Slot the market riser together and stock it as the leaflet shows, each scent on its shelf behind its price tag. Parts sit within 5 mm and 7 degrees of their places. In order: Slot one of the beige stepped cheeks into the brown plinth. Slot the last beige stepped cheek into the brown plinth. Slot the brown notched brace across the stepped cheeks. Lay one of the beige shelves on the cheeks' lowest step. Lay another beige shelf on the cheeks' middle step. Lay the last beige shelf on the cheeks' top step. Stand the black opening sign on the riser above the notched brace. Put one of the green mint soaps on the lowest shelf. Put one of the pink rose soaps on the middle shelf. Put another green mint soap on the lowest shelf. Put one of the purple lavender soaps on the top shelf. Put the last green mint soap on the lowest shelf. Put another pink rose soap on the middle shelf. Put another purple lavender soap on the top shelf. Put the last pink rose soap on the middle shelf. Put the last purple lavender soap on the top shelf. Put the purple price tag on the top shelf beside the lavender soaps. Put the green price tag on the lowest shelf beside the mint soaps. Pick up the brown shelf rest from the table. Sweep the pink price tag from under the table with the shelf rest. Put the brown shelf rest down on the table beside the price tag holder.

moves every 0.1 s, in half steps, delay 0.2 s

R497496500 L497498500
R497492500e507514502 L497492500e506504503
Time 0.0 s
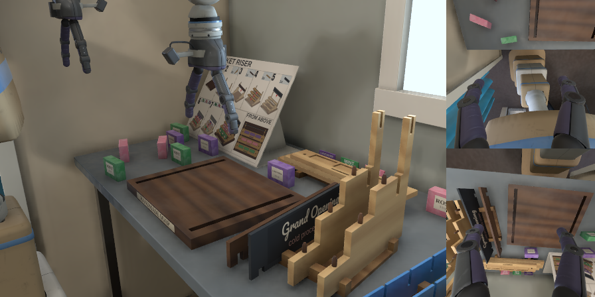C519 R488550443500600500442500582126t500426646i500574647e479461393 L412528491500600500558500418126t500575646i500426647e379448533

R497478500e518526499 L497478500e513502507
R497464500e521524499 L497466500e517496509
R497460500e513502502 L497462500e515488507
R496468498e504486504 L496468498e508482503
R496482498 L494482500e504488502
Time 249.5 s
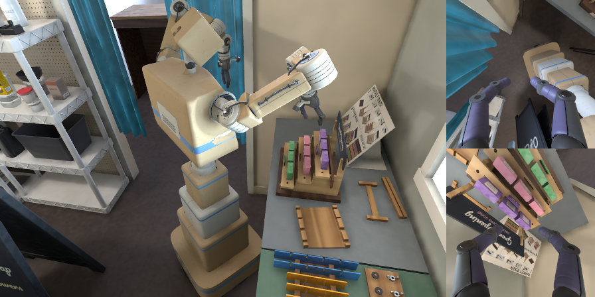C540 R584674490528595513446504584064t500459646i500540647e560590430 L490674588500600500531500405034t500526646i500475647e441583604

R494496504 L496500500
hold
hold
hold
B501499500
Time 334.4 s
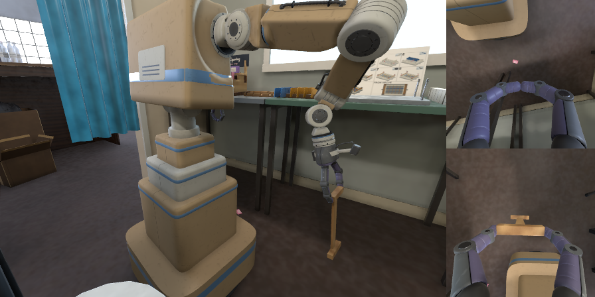C518 R581574385524594476428501430074t500454646i500544646e567470361 L489550547500600501434500575000t500507631i500493631e447466574

R497522499e503526503 L498524501i500505497e503530503
R499530498e503532503 L498530501e503536503
R499536498e503538503 L497538499e503542503
R497544499e504544505 L497546499e506546504
R497550499500500500500e504550505 L497552499e506550504
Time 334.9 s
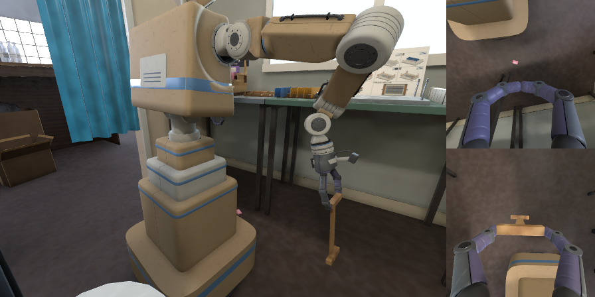C518 R581581385524594476428501430074t500454646i500544646e568475362 L489557547500600501434500575000t500507630i500494631e447473575

R500550500e504550505 L497552499498500501500i500503498e506552504
R497544499e504546505 L498546501t500499499e506548504
R498540501e504540505 L498542501e504544505
R497536499e504536505 L497536499e506538504
R499532498e506534504 L497532499e506536504
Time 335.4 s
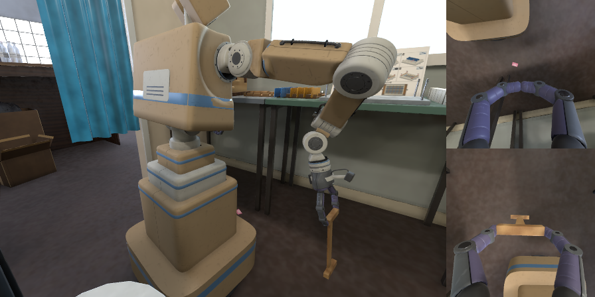C518 R581595385524594475428500431074t500454646i500544646e569488363 L489572547499600500434500575000t500507630i500494630e449487576

R497536499e506538504 L497538499e507542506
R497538499e507540506 L498542501e507544506
R497540499e507540506 L498542501e507544506
R498540501500500500500e507542506 L497542499t500499499e507546506
R499540498e507542506 L497542499i500502499e507546506
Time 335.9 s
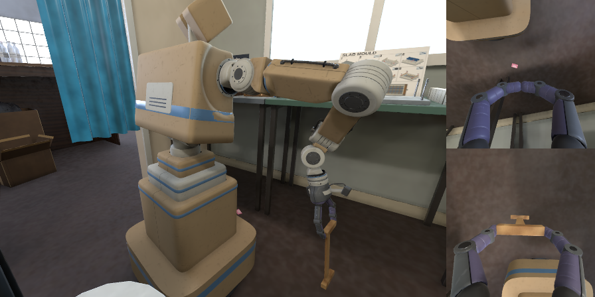C518 R581606384524594475428500431074t500454646i500544646e570497364 L488583547500600500434500575000t500508630i500494630e450498578

R499540498e507538506 L498540501e509544505
R498534501e507534506 L500534500e509538505
R498532501e507534506 L497534499e509538505
R499536498e507536506 L497538499e507540506
R499536498e507536506 L498538501e507542506
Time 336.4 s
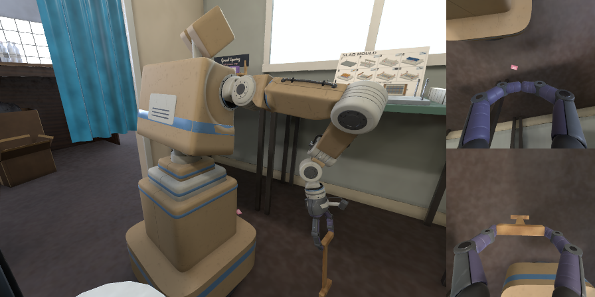C518 R581618385524594475428500431074t500454646i500544646e572508366 L488594547500600500434500575000t500508630i500494630e451510580

R497536499e507536506 L500538500e509542505
R498536501e507536506 L500538500e509540505
R500534500e508534508 L497534499e509538505
R499532498e508532508 L497532499e508536508
R498536501e508536509 L498538501e509540507
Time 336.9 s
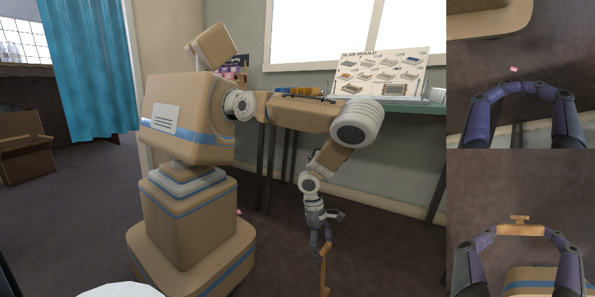C518 R581629384524594475428500431074t500454646i500544646e574517367 L489605547500600500434500575000t500508630i500494630e453521581

R498540501e510540509 L498542501e509546507
R499540498e510538509 L500540500e509544507
R500540500e511538510 L497540499e511544506
R500534500e512532512 L498534501e511540506
R500526500e513524514 L500526500e509534507
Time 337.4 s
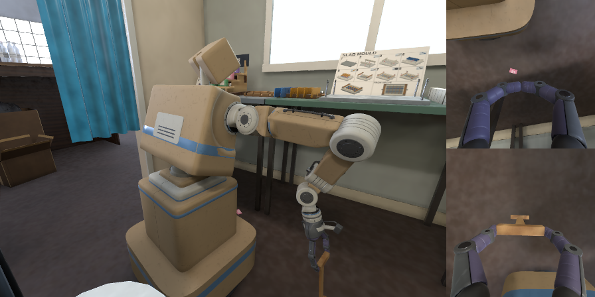C518 R581640384524594475428500431074t500454646i500544646e576526370 L488617547500600500434500575000t500508630i500494630e455532584

R500520500e509518511 L500520500502500499500e509526507
R501512502e505512507 L500512500e508518503
R499502503502500499500 Lt500499499e503506501
hold
R499498498
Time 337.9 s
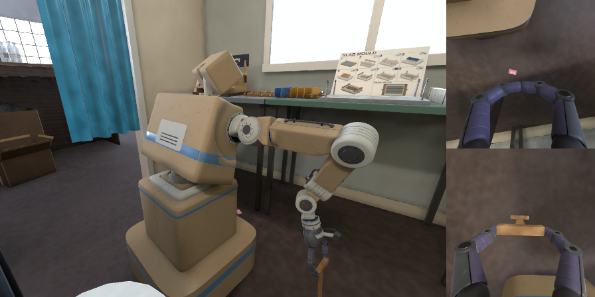C518 R581646385524594475428500431074t500454646i500544646e579532373 L489623547500600501434499575000t500508630i500494630e458540585

hold
hold
R507492517503500503500 L482508510e484498509
R517486539507500506500 L463520520t500504500i500496500e466494517
R526480561513502510500 L444534531t500515502i500484501e449490522
R533478575517504514500 L430542539t500521500i500480500e432490525
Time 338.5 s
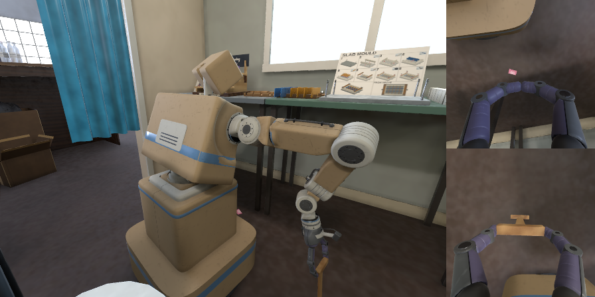C518 R582646386523595477428501431074t500454646i500544646e580531373 L487623548500600501434499575000t500508630i500494630e457539586

R536476583518504516500 L423546544t500520501i500478500e417508525
R535474590519504518500 L420550546e399526524
R528476588519504518500 L419550544e393536514
R524478590523504518500 L415550546500500500500
R512484588526504519500 L418550542
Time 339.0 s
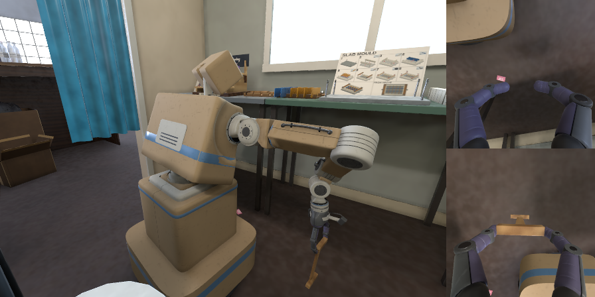C518 R590641407510599491426501433074t500454646i500544646e579535373 L469635559500600500434500575042t500531631i500472631e437540592

R503486592529506522500e505562522 L417554540499502498500t500499499
R493488588529506522500e508542523 L420554531
R486492583529506522500 L418556523i500501500
R477496578531506521500 L419558514
R469500575531508521500 L421560504
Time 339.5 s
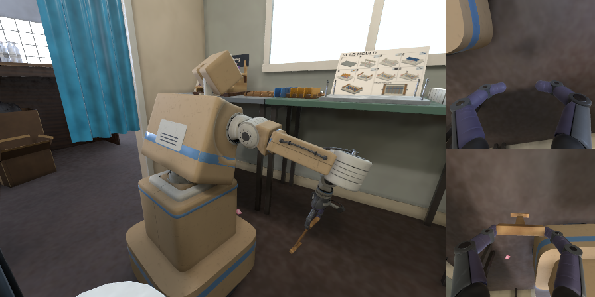C518 R592637433490598515422502437074t500454646i500544646e580551376 L447650569500600499435501576046t500532630i500469631e408547590

R463502571531508521500 L421562495
R458504569531506521500 L426560486
R452508569531506521500 L428560479e471528478
R448510571531506521500 L430560474e474532476
R445514570530506520500 L431560471
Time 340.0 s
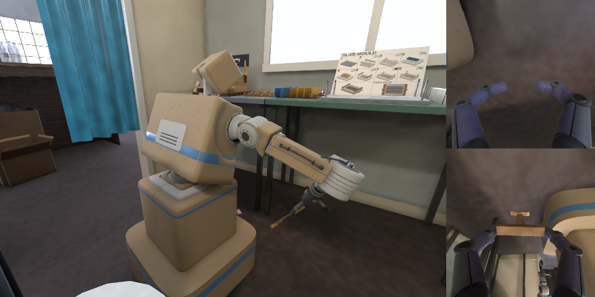C518 R583637454472586543418502442074t500454646i500544646e578561379 L425668570500600499435500576045t500531630i500470631e394552584

R442518567528506518500 L431560471
R441520565527506517500 L431560471
R440522563527506517500 L431560471e493548475
R440524559523506514500 L432558473e491550469
R435526557523504512500 L430560474
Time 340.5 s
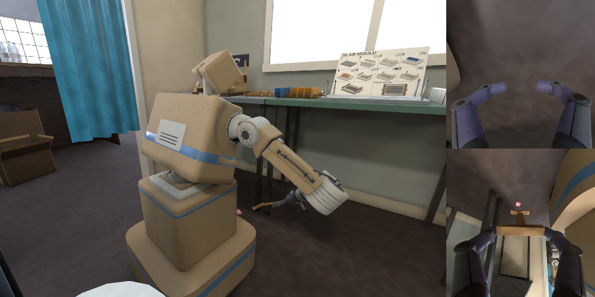C518 R568641474461565565415501447074t500454646i500544646e572576383 L406685563500600499435501576045t500531630i500470631e391562578

R437526556523504512500 L432560473
R438526553521504513500 L436554473
R436528554520506511500 L447544477
R437528556520506511500 L462532484
R438526553520504511500 L481516491
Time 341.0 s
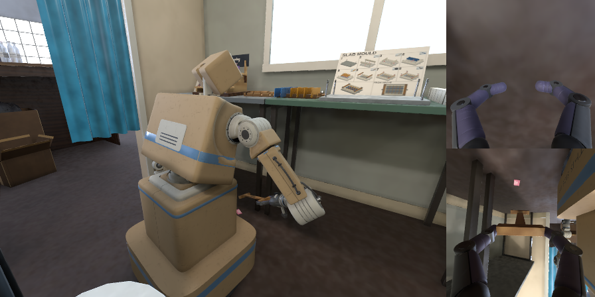C518 R551648490456545578413501451074t500454646i500544646e561591391 L388702556501600499435501576045t500531630i500470631e390577568

R440526552518504512500
R449522544515502509500
R462514532511502506500
R481506517
R495500504503500501500 L500496500500502500500
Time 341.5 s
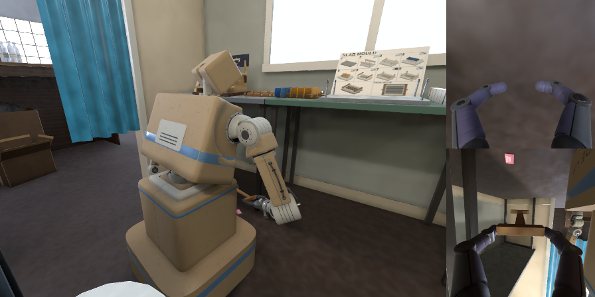C518 R534656505456526586411500454074t500454646i500544646e550601404 L383707553501600500435501576045t500531630i500470631e390582564

R499498498
R499498498500500500500
hold
B499501497
B498502492
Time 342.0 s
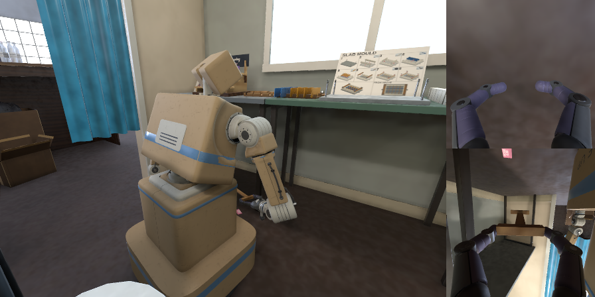C518 R532657507456523587411500454074t500454646i500544646e549602407 L383707553501600499436501577045t500531630i500470631e390582564

B496503486
B495505480
B493507474
B491508468
B490509463
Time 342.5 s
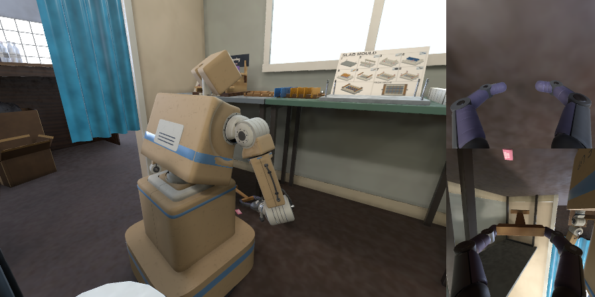C518 R532657504459523588409500458074t500454646i500544646e545602403 L385707556501600499439501579045t500531630i500470631e393582566

B489511457
B488513452
B486514447
B485515442
B484516439
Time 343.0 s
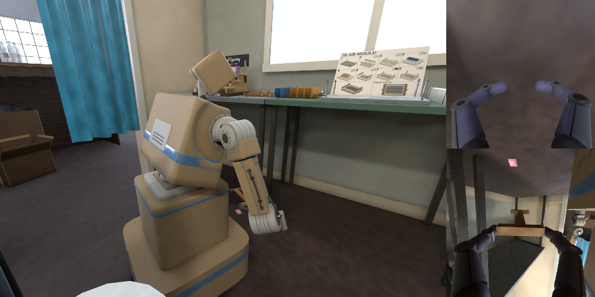C518 R531657493473523593404500472074t500454646i500544646e529602390 L393707566500600499451501587045t500531630i500470631e403582575

B483517435
B482519430
R500496500 B482519429
B481520425
B480521423
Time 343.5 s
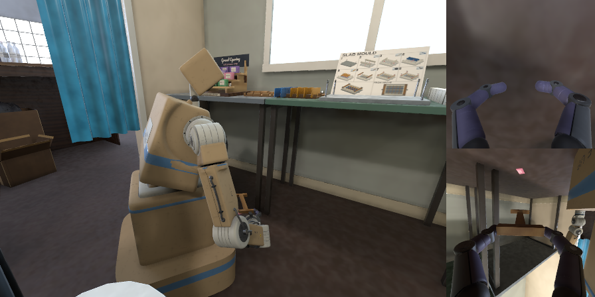C518 R526657475496523597400500496074t500454646i500544646e499602376 L409707579500600499474501596045t500531630i500470631e421582585

B479522419
B479521418
B479522417
B479523415
B479523415
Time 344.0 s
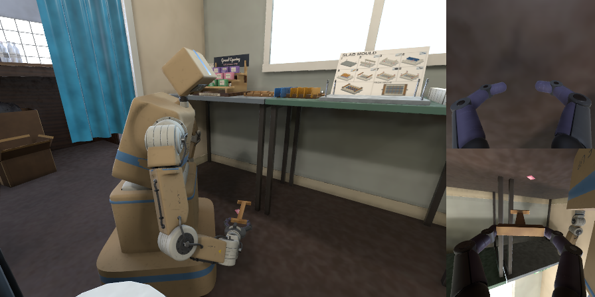C518 R513657455525523594403500526074t500454646i500544646e459602368 L433707589500600499503501600045t500531630i500470631e446582591

B479523416
B479522417
B478522416
B479522417
L500498500 B480522419
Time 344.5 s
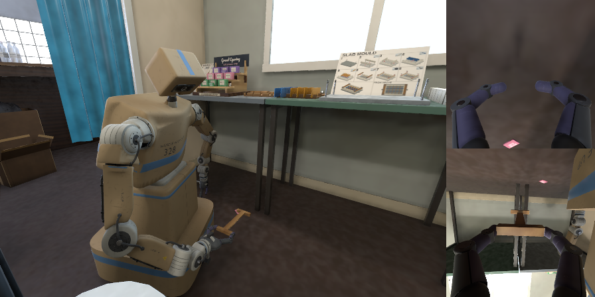C518 R495657439554523581417500555074t500454646i500544646e415602374 L461707591500600499535501594045t500531630i500470631e474582590

B480522420
B480521423
B481520426
B482518431
B483517434
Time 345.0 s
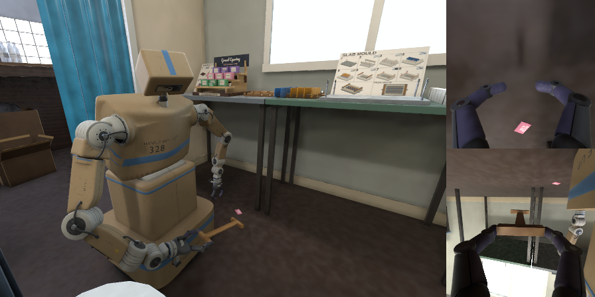C518 R472657430576523561437500578074t500454646i500544646e377602392 L487707585500600499562501579045t500531630i500470631e499582580

B483517436
B484516440
B486514446
B487513450
B489512455
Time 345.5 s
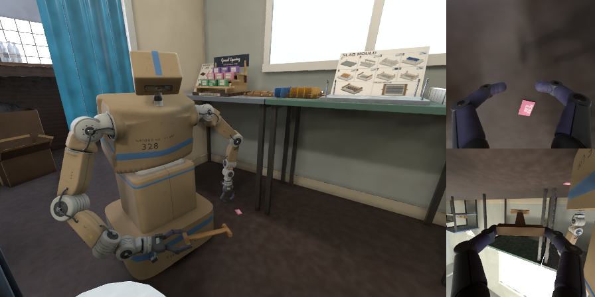C518 R453657428588523540458500591074t500454646i500544646e352602415 L506707575499600499579501561045t500531630i500470631e516582566

B490510461
B491509466
B492507472
B494506477
B496504483
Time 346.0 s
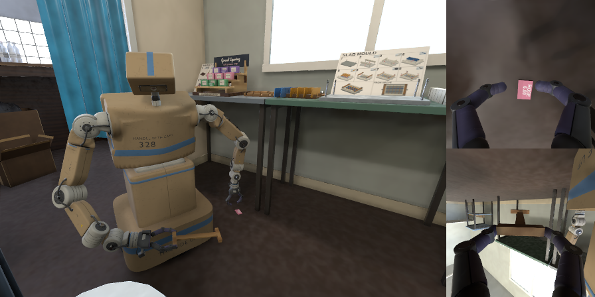C518 R441657429594523525474500597074t500454646i500544646e338602433 L516707565499600500588501547045t500531630i500470631e525582555

B497503489
hold
hold
hold
R500498500500500496500 L505508491500502500500
